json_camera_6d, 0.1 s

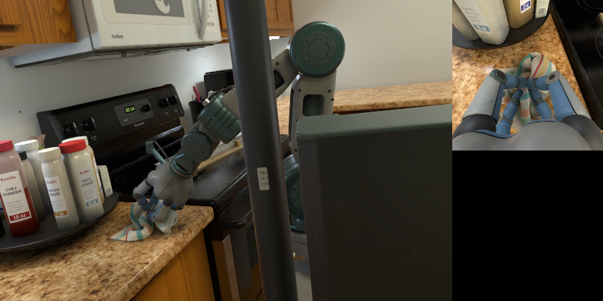R -185 146 918, -51 64 57, 85 31 42, 10, tips 0 -14 153, 9 0 152, 0 15 154, -17 0 155. Base. Camera 1297, -14 -96 -24
{"arm": {"position": [-0.185, 0.146, 0.918], "rotation": [-0.090, -0.701, 0.707, 0.854, 0.311, 0.417], "gripper": 0.010, "thumb": [0.000, -0.014, 0.153], "index": [0.009, 0.000, 0.152], "middle": [0.000, 0.015, 0.154], "ring": [-0.017, 0.000, 0.155]}, "base": [0.000, 0.000, 0.000]}

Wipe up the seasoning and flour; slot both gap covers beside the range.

{"arm": {"position": [-0.184, 0.150, 0.919], "rotation": [-0.089, -0.704, 0.705, 0.855, 0.309, 0.417], "gripper": 0.000, "thumb": [0.000, 0.002, 0.142], "index": [-0.016, 0.000, 0.132], "middle": [0.000, -0.017, 0.130], "ring": [0.017, 0.000, 0.130]}, "base": [0.000, 0.000, 0.001]}
